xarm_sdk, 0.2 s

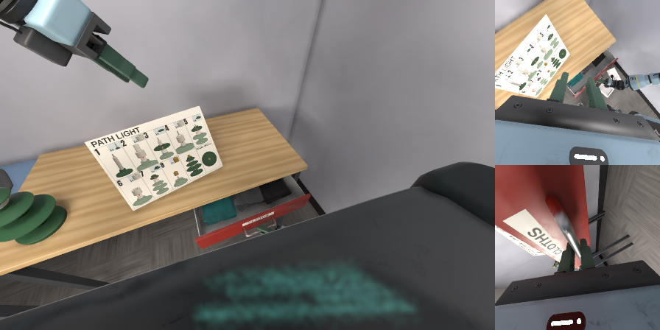R 332 -157 703, 71 64 -28, -34 -4 -94, 12. L 453 83 1319, 39 -41 -83, -73 -68 -1, 35. Base. Head -17 49. Camera 94 -23 1434, 63 -19 -75, -29 -96 0
right.set_servo_cartesian([332.0, -157.0, 703.2, -106.8, 11.2, -51.2])
right.set_gripper_position(91)
left.set_servo_cartesian([453.0, 82.8, 1318.8, -179.5, -34.4, -47.2])
left.set_gripper_position(267)
base.move(0.0, 0.0, 0.0)
head.move(-17.1, 48.7)

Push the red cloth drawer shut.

right.set_servo_cartesian([356.8, -155.1, 702.3, -107.1, 10.6, -51.4])
right.set_gripper_position(0)
left.set_servo_cartesian([454.5, 82.8, 1318.5, -179.5, -34.4, -47.2])
head.move(-17.0, 48.5)
